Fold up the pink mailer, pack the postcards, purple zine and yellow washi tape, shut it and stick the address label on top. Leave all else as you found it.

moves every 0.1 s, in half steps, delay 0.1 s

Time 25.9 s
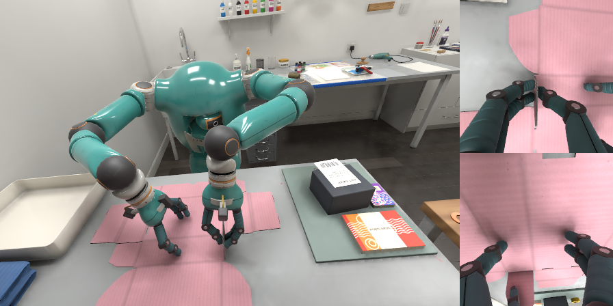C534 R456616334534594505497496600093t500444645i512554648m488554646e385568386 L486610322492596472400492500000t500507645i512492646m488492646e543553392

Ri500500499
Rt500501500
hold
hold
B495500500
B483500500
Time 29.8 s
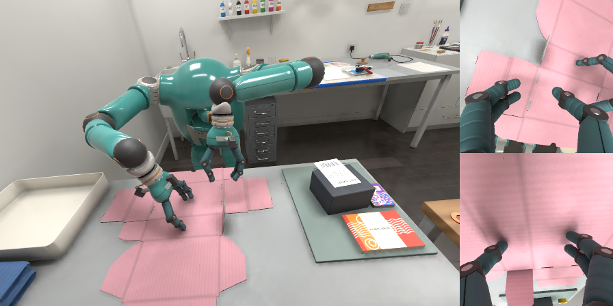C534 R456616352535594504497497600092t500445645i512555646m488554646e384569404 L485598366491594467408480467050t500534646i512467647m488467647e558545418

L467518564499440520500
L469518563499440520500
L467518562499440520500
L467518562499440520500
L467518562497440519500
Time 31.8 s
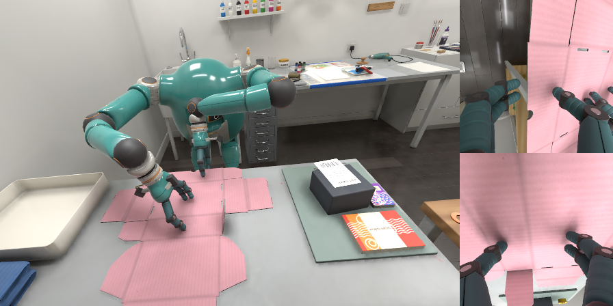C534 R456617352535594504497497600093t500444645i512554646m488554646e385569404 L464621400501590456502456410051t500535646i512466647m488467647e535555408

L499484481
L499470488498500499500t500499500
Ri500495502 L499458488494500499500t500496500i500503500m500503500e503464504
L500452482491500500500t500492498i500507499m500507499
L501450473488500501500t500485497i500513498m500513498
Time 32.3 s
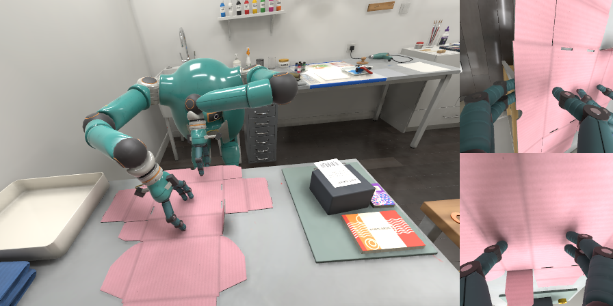C534 R456616352535594504497497600093t500444645i512554646m488554646e384569404 L464613396501588453502453412051t500533646i512464647m488465647e536549409

L502452465488500501500t500486496i500515497m500515497
Rt500499501 L503460456488498501500t500486496i500517497m500516497
L501470446491498500500t500495498i500511498m500510498
L502480440494500499500t500510504i500499501m500499501
L503492438496500500500
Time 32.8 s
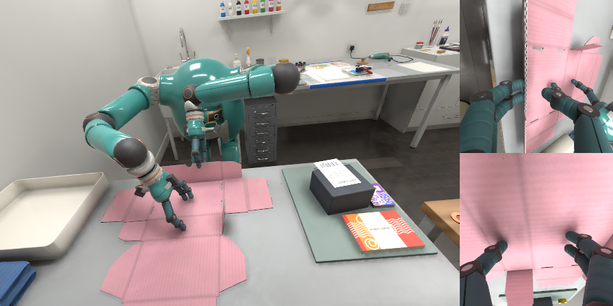C534 R456616352535594504497497600092t500445646i512554647m488554646e384569404 L464603387502584445502445416024t500516641i512475646m488475645e537545410

L503504438i500497501m500497501
L502516440t500505501m500500501e501508498
L501524446
L501526455i500503500
L503522472m500504500
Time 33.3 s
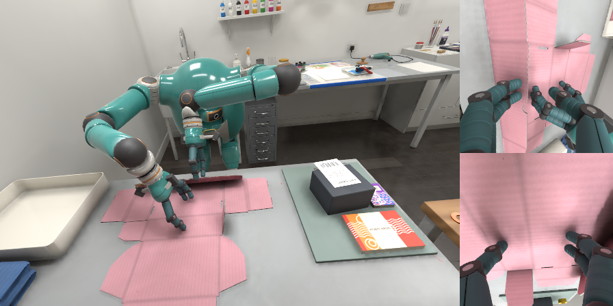C534 R456616352535594504497497600092t500444646i512554647m488554646e384569404 L465605373502583444502444417043t500529646i512470647m488468648e538547409

Li500503500m500506499
Ri500496501 Lm500507499
Rt500501500 Li500504500m500508499
L503510490m500508499
L501496516i500504500m500508499
L503482547t500505500i500499500m500502499
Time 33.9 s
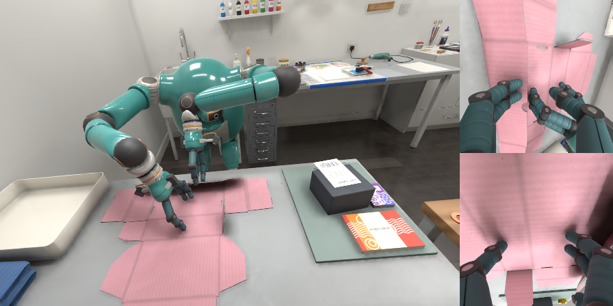C534 R456616352535594504497497600093t500444646i512554646m488554646e384569404 L465605373502583445502445417041t500529646i512471647m488471647e538547409

L509480568504500502500i500496500m500498500
L522486575512502504500i500494500m500495500e525480513
L545488573521502507500m500495500
R498532504 L565486570533502510500m500496500
R495512513 L575486569539504511500m500497500
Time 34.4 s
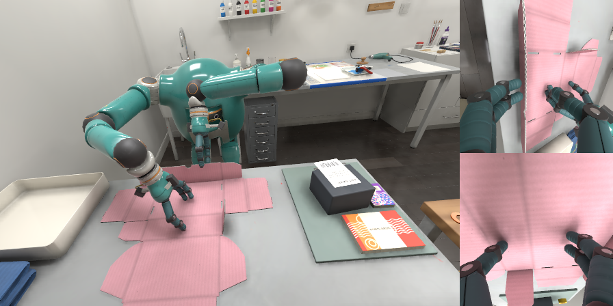C534 R456616352535594504497497600092t500445645i512555646m488554646e384569404 L470600390499587451503451413047t500534646i512468647m488470646e545543412

R491492529 L576488567539504511500
R482480560 L570492564537504511500
R477476583i500502500 L562502558531504510500
R483498568i500504499 L546526538521502507500e553512541
R491522538 L530552516
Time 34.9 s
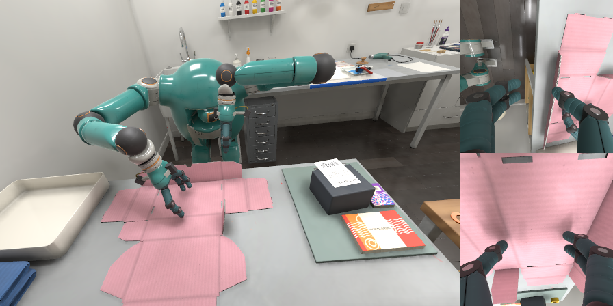C534 R453613366534594504497497600090t500445646i512551648m488554646e371567408 L490599409487598483503484401049t500534646i512467647m488468646e573545428

R494532515 L518572500502500501500
R498526504 L508576493497500501500
R499520502 L503548495
L502516496498500499500
L501502498
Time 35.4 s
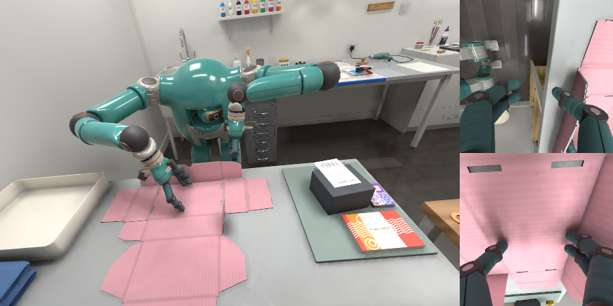C534 R452616369535594504497497600092t500445646i512554646m488554646e370569409 L493614409486598485503485401049t500534646i512467647m488468646e575552429

Ri500501501
L500502496
L500502478493500501500
L501504460487500500500
L503506452485500499500
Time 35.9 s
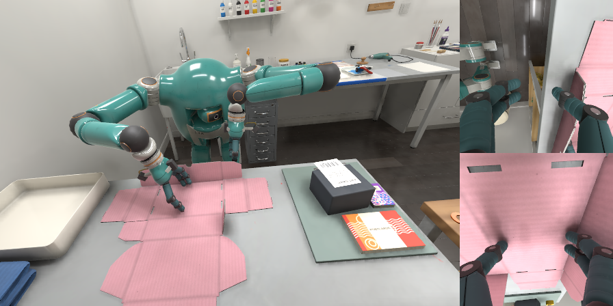C534 R452616369535594504497497600092t500445646i512554646m488554646e370569409 L493614406486597481503481402049t500534646i512467647m488468646e575553428

L501504451489500499500e496500495
L498502452
L494502452497500501500
L487502452t500501500
Rt500500499i500502501 L480500456
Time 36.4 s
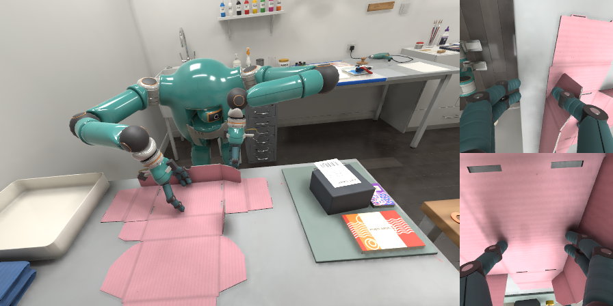C534 R452616369535594504497497600092t500445646i512554646m488554646e370569409 L493615393487596474503474404049t500533646i512467647m488468646e572554426

L472500463
L464500470t500498500i500503500m500503500
L458500476t500497499m500502500
Rt500500501 L456500484t500493499i500506499m500505500
L459500492t500491498i500508498m500507499e466496478
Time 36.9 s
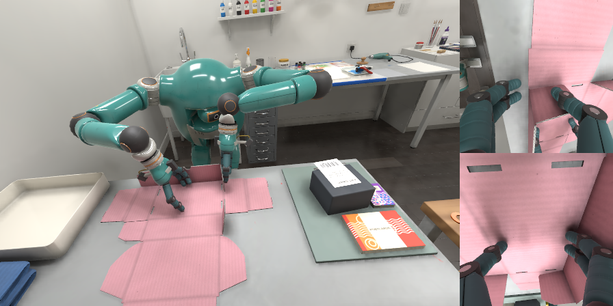C534 R452617369534594505497496600092t500444644i512554647m488554646e370569408 L484614385487596474503474403044t500531645i512469647m488469646e563556418

L465500498t500491499i500508499m500508499
L472500501t500492499i500507499m500507499
L475498505
L479498505i500505500m500504500
Ri500503500 L482498504
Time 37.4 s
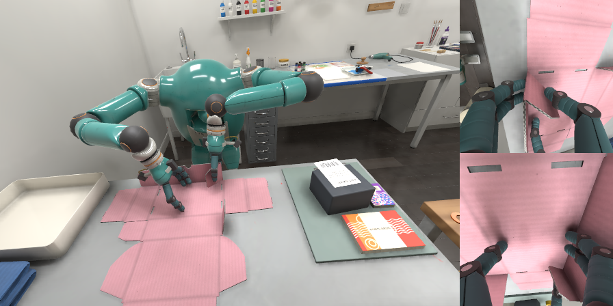C534 R452616369534594504497496600092t500444645i512554647m488554646e370570408 L475614386487596474503474404025t500520643i512477645m488477645e556555415

L487500502t500498501i500504500m500504500
Rt500501501 L492500503t500498500i500504499
L496500503t500497500i500504499m500503500
L496500503t500496499i500504499m500504499
L496498503
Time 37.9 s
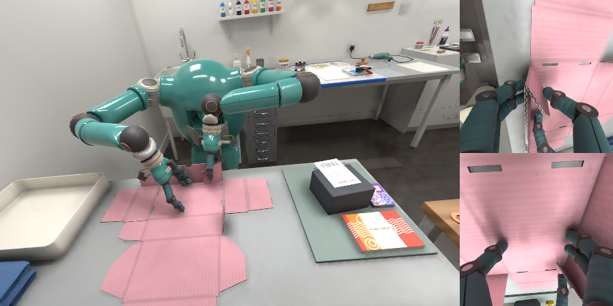C534 R452616369535594504497497600092t500445646i512554647m488554646e370570408 L473614387487596474503474404021t500518644i512481646m488480646e555555414

L496498503i500504500
L496498503m500503500
L496498503t500498500
L496500503t500497500i500503499
L498500504i500503499m500503500
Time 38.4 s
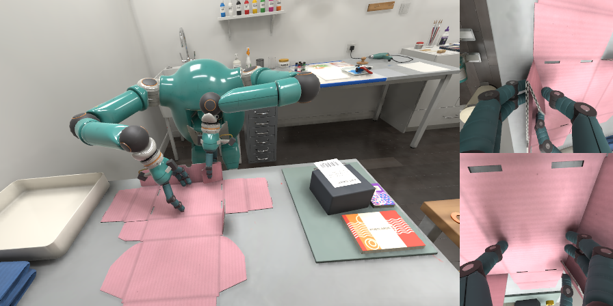C534 R452616369535594504497497600092t500445646i512554647m488554646e370570408 L472613388487596474503474404016t500516644i512483646m488483646e554555414

L499500502t500497499i500503499
Rt500499500i500503500 Lt500498500i500502500
Li500503499m500502499
Lt500497499m500503499
Li500504499m500504499
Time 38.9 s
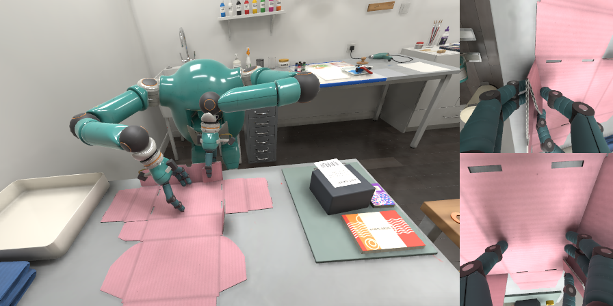C534 R452616369535594504497497600092t500445646i512554646m488554646e370570408 L472613389487596474503474404012t500514644i512485646m488485646e554554414

L500498496t500497499
L500494496t500498500i500503500m500502500
L500486496t500500501i500501500m500501500
L500476496t500502500i500499500m500499500
L499454497t500503500i500498500m500497500
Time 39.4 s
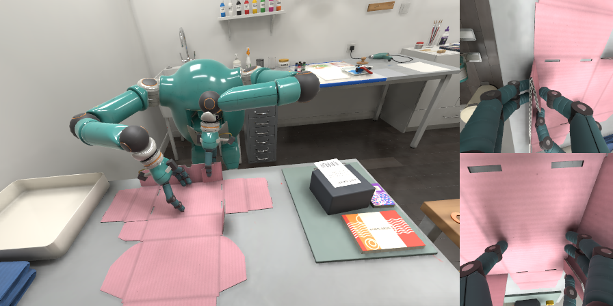C534 R452616369535594504497497600092t500445646i512554646m488554646e370570408 L472611388487596474503474404011t500513644i512485646m488485646e554553414

L500434496504500500500t500499499i500501499m500501499
L500426478513500505500t500500499i500501499m500501499
R499516502t500504500i500497500m500495500 L499428454522502509500t500505500i500496499m500496499
R497496501t500512500i500488500m500487500 L500438435532502512500t500516501i500485500m500485500
R497472501 L499448425538502513500t500525502i500477501m500477501
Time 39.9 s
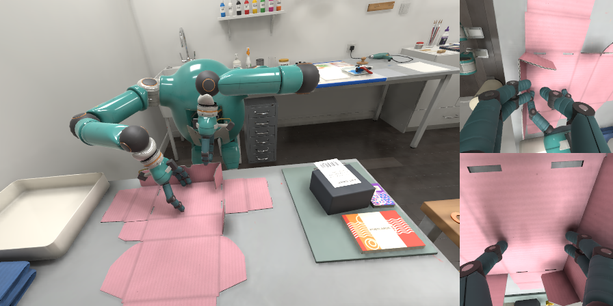C534 R452616369534594504497497600091t500445645i512553646m488552646e370569408 L472593382482597486503486401017t500517644i512482646m488482645e551548414

R496444498t500510500i500488500m500487500 L499462438530502511500t500522501i500480501m500480501
R494426499t500505500i500488500m500489500 L500482470512500507500t500515501
R492422503t500504500i500495500m500495500 Lt500507500i500494500m500494500
R489426503t500505500i500495500m500495500 Lm500497500
R480442512498500504500i500496500
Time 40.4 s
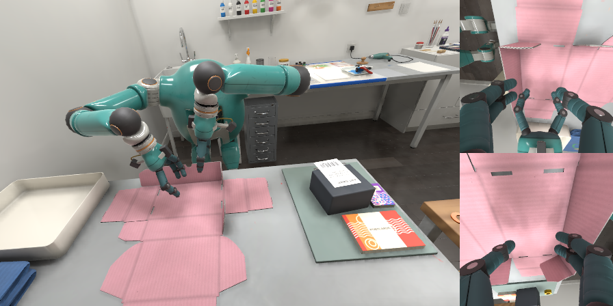C534 R450602369534594505497496600062t500457646i512537646m488536646e370563408 L471586372476597503503504400063t500541646i512460647m488461647e545548411

R470464532497500505500t500505500
R460484547496500507500t500505500 L481516497
R452496556494500508500i500497500m500497500 L447544488
R451502560494500508500t500512498i500491499m500490499 L436566484
R450504562495500509500t500503499i500497500m500498500 L448572486
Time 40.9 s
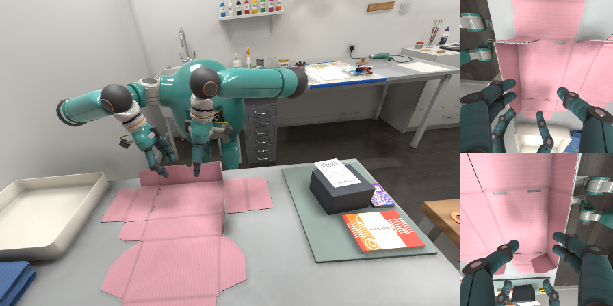C534 R440593381529596500497501600051t500465646i512533647m488533646e357556416 L464593370476597503503504400065t500542645i512460647m488459647e538552409

R451502563495500509500t500499500i500501500m500502500 L472574492
R452502561495500509500 L490574497
R451502560495500509500t500497501 L497574501
R450502562494500511500 L500568500e505530498
R453504559494500511500e456478549 L500554500e504522500
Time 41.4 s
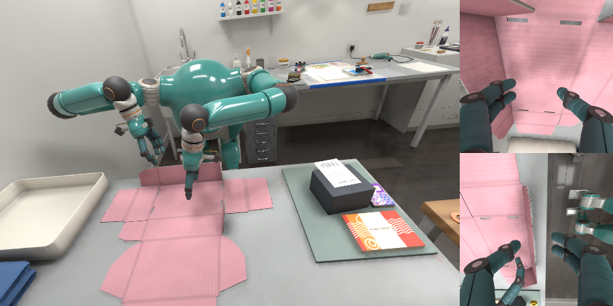C534 R426594397521598494498507600050t500466646i512532646m488533646e344553428 L459613369476597503503504400065t500542645i512460647m488459647e536561407

R456510554494500508500 L502538501e503518499
R463524541495500506500 L500520500e500508500
R471548525495500504500
R483566507495500502500
R489580494495500502500
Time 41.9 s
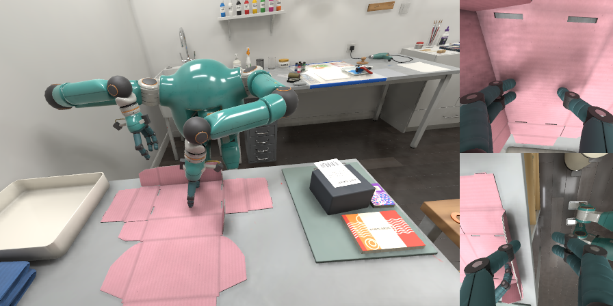C534 R417599408515598488497512599050t500466646i512532646m488533646e337550438 L459618369476597502503503400066t500542645i512459646m488459647e536563407

R493566492496500500500 Li500500501
R498532495
L502518501
Li500500502
Lt500501501
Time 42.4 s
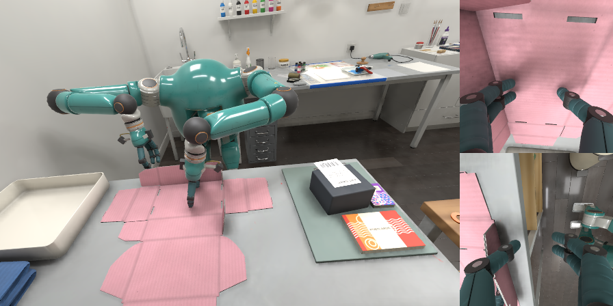C534 R415612407514598485497515599050t500466646i512532646m488533646e335555439 L459618369476597502503503400066t500542645i512459646m488459647e536563407

hold
hold
R500500496
hold
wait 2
R500504479491500500500
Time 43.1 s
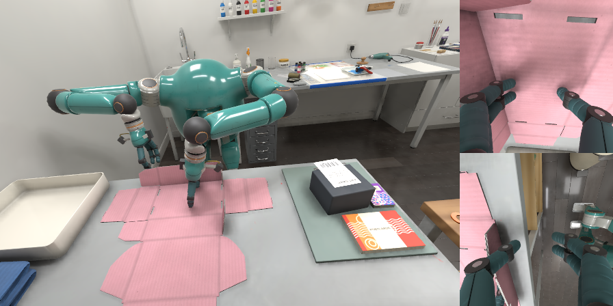C534 R415612407514598485497515599050t500466646i512532646m488533646e335555439 L459618369476597502503503400065t500542646i512459647m488459647e536563407

R499506459485500499500 Li500499501
R501506451487500500500
R501504451489500499500
R504504450
R510502451
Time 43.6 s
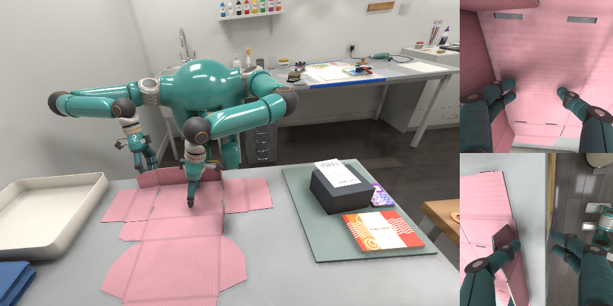C534 R415613396515596475497526597049t500466646i512532646m488533646e336557438 L459618369476597502503503400065t500542646i512459647m488459647e536563407

R517502455e521508468
R522502457e527506467
R530500464499500502500 Li500498501
R536500469t500502500i500497500m500497500
R541500478t500503499i500498500m500498500 Lt500501500
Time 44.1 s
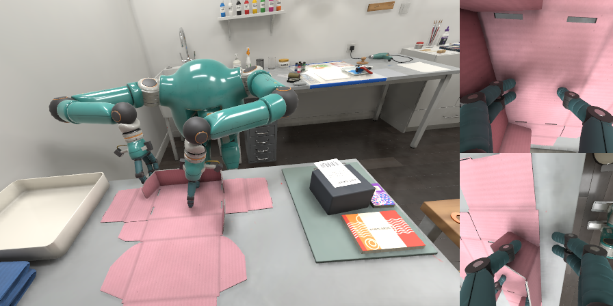C534 R421613385514596475497526597048t500467646i512532646m488533646e342560429 L459618369476597502503503400065t500542646i512459646m488459647e536563407

R543500487t500507499i500495500m500496500
R541500495t500509498i500493499m500493499
R537500499t500509498i500492499m500493499
R530500502t500508499i500493499m500493499
R524500506i500495499m500495499
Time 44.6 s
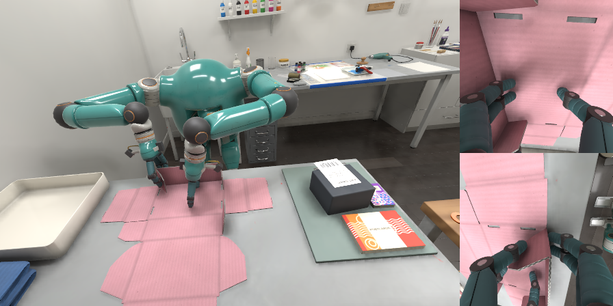C534 R432613383514596475497526597031t500478643i512525646m488526645e351562420 L459618369476597502503503400065t500542645i512459646m488459647e536563407

R520500506t500500501i500497500m500498500
R517500507t500499501i500497500m500499501
R512500504t500500501m500499501 Li500498502
R507500504m500498500
R505500503t500503500i500498500m500497500
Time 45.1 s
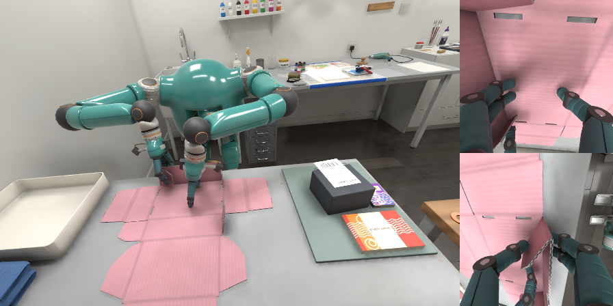C534 R436612385514596475497526597026t500480645i512522646m488523646e355563417 L459618369476597503503503400065t500542645i512459647m488459647e536563407

R504498502i500497500
R503498504m500497500
R503500504t500503499i500496499m500497499
R503500504t500504499i500496499m500496499 Li500497501
R503500504m500497499
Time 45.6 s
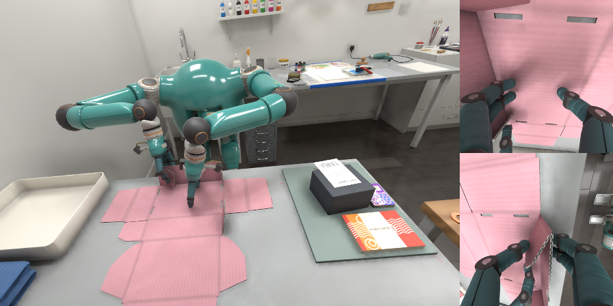C534 R437612386514596475497526597021t500482644i512520646m488520646e355563417 L459618369476597503503504400065t500542645i512459647m488459647e536563407

R504498502t500504499i500496499m500497499
R504498502t500504499
Ri500496499m500497500
Rt500504499i500496499m500496500
Rt500504499i500495499 Li500497501
